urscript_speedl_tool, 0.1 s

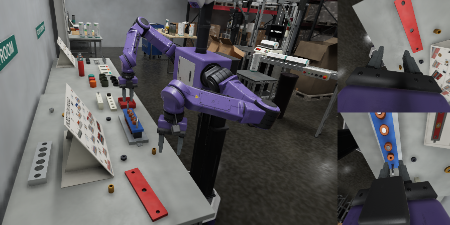R -188 474 1107, -1 100 0, -93 -1 -37, 28. L 40 456 640, 0 100 0, -99 0 12, 54. Base. Camera 635, 3 44 90, 100 -8 0

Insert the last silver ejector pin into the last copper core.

speedl(in_tool([-0.224, 0.077, -0.012, 0.00, 0.00, 0.00]), a=5) # right
rq_move(180) # right
speedl(in_tool([0.000, 0.000, 0.000, 0.00, 0.00, 0.00]), a=5) # left
rq_move(109) # left
set_base([0.000, 0.000, 0.00])
